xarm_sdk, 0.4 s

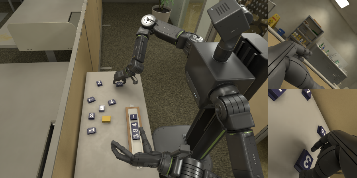R 481 -242 22, -1 -33 -94, 100 -2 0, 30, tips 12 10 105, 13 69 106, 6 37 62, -8 34 55, -18 33 50. L 478 311 339, 45 -89 3, -89 -45 -5, 81, tips 13 10 103, 18 -89 104, 3 -89 105, -11 -90 102, -24 -88 86. Base. Camera 510 568 829, -11 -68 -73, -99 11 4
right.set_servo_cartesian([481.0, -241.8, 22.1, -179.8, 19.4, 89.1])
right.set_gripper_position(322)
right.move_thumb(12.3, 9.6, 104.9)
right.move_index(12.6, 68.8, 105.7)
right.move_middle(5.6, 36.6, 62.0)
right.move_ring(-7.9, 33.7, 55.3)
right.move_little(-18.1, 32.6, 50.0)
left.set_servo_cartesian([478.0, 311.2, 338.8, -56.1, -86.7, 172.6])
left.set_gripper_position(850)
left.move_thumb(12.6, 10.3, 103.3)
left.move_index(17.8, -89.0, 104.3)
left.move_middle(3.3, -89.5, 105.3)
left.move_ring(-10.6, -90.1, 102.1)
left.move_little(-23.6, -87.9, 85.7)
base.move(0.0, 0.0, 0.0)

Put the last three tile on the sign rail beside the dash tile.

right.set_servo_cartesian([480.6, -244.3, 13.9, -179.8, 19.4, 89.0])
right.set_gripper_position(51)
right.move_thumb(12.9, 21.2, 103.7)
right.move_index(12.8, 55.2, 104.5)
right.move_middle(5.7, 36.7, 61.5)
right.move_ring(-7.9, 33.6, 54.6)
right.move_little(-18.0, 32.7, 49.3)
left.set_servo_cartesian([478.0, 311.0, 338.7, -56.5, -86.7, 172.9])
base.move(-0.1, -0.1, 0.0)
